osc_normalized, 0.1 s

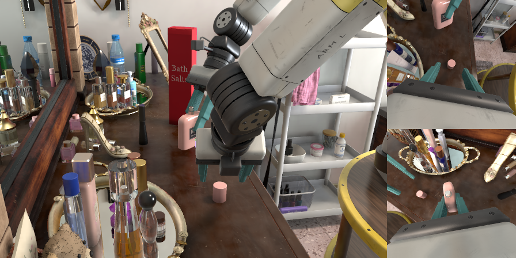R 534 -341 970, 45 36 -82, 62 -78 0, 25. L 511 -149 946, -10 -59 -80, -98 18 -1, 65. Camera 689 438 1305, -18 -90 -40, -98 19 1

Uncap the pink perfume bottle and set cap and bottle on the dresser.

[-0.008, -0.012, -0.096, -0.004, -0.003, -0.021, 1.00, 0.007, 0.053, 0.093, 0.000, 0.000, 0.000, -0.19]
